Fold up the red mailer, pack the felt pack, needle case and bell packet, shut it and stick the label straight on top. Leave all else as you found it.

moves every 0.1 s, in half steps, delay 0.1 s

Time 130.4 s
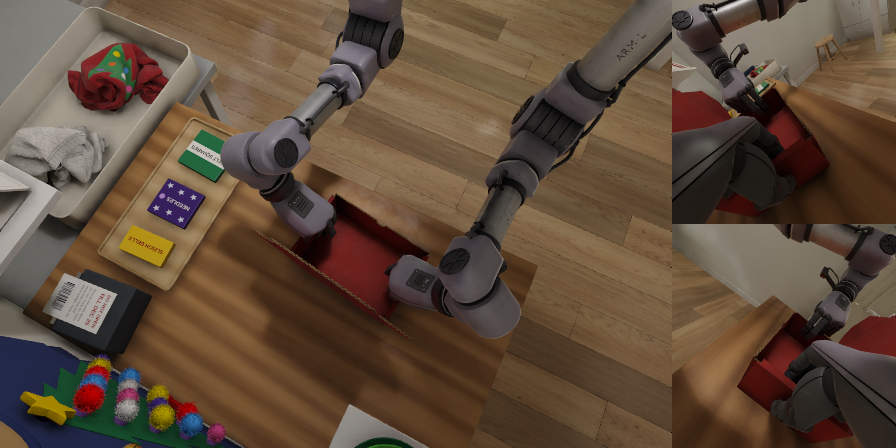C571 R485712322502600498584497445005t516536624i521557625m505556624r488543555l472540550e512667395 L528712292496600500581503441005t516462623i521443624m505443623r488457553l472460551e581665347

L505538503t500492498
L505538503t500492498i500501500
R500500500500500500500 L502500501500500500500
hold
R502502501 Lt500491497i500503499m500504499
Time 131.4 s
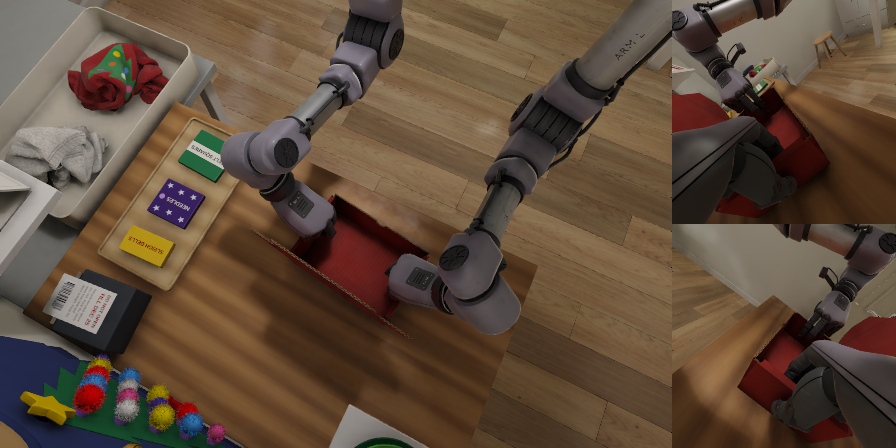C571 R485712322501600498584498445005t516537624i521557625m505557624r488543555l472540550e512667395 L528713292496600498581502441006t515463624i521443624m505443624r488457555l472460551e581666348

R503528507504502500500t501507498i500498499 Li500502499
R503532507t500507498 Lt500493498i500501500
R502534508r500500502 Lt500494498r500500502
R501536510t500508498
R501536510l500500501 Lm500501500r500501502
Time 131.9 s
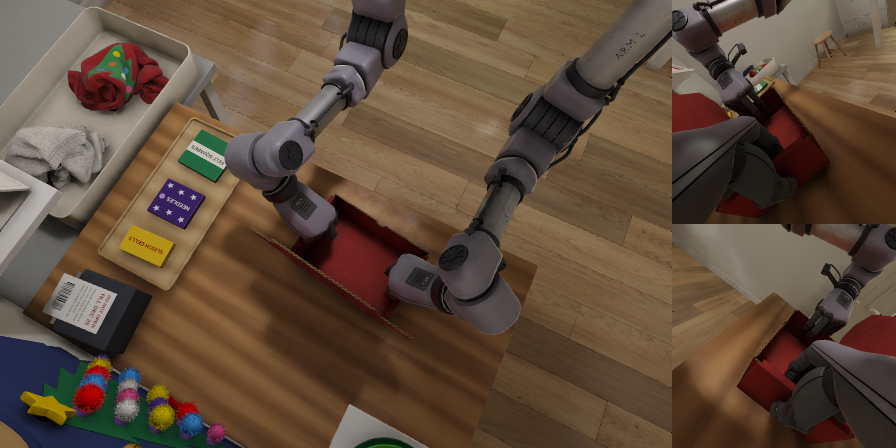C571 R485713321499600497584499445006t516534624i521556624m505555624r488543553l472540550e514667395 L528713292495600498581502441006t516464624i521443625m505443624r488457555l472460551e581666348

R501538510t500508498 Ll500500501
Rr500500504
hold
Lm500502499l500501500
hold
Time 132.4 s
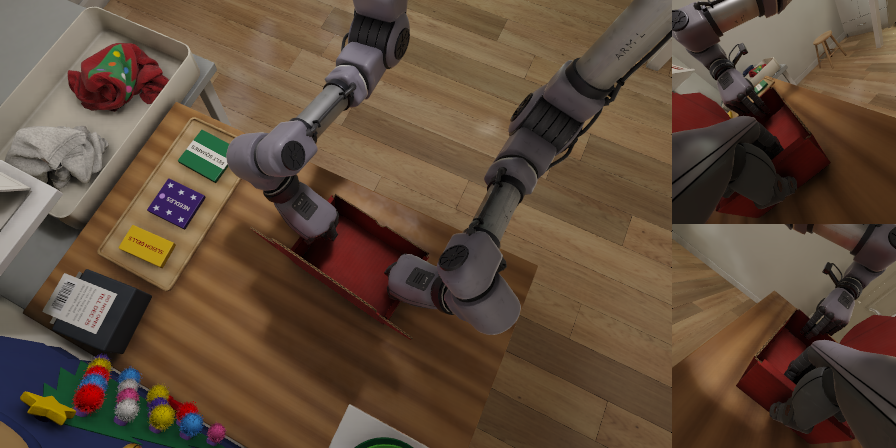C571 R486714321498600496584500445007t516533625i521555624m505555624r488542552l472540551e515667395 L528713292495600497581502441006t516464624i521443625m505443624r488457555l472460552e581666348

Rm500501500r500500505
hold
hold
R500532514507504488500i500501500r500500503 L502506504506498501500t500496499i500501500
R501528517504504486500t500504498i500504501m500503501r500499507l500499502 L504504505511498502500t500499500m500501500r500500501
R503520518502504485500t499497499i501510501m500509501l501498505 L505502508511498502500t500500499i500499500m500499500
